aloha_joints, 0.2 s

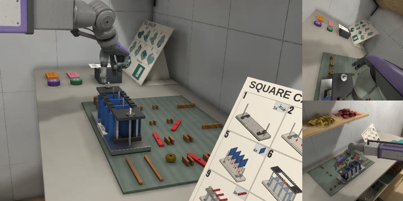R joints -17 86 89 22 -55 -37, 660 256 954, 0 0 -100, 69 73 0, 83, tips 15 -2 122, 24 98 121, 6 95 123, -9 31 79, -18 32 70. Torso joints 690. Base. Camera 300 -744 1229, 43 84 -32, 90 -44 4
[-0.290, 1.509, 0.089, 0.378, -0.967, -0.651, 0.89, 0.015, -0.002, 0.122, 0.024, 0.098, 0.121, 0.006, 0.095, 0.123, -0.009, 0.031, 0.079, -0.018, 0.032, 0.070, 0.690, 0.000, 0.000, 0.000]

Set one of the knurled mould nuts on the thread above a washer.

[-0.218, 1.531, 0.087, 0.435, -1.034, -0.769, 0.71, 0.015, 0.009, 0.122, 0.024, 0.091, 0.123, 0.006, 0.084, 0.123, -0.008, 0.032, 0.078, -0.018, 0.033, 0.071, 0.690, 0.000, 0.000, 0.000]
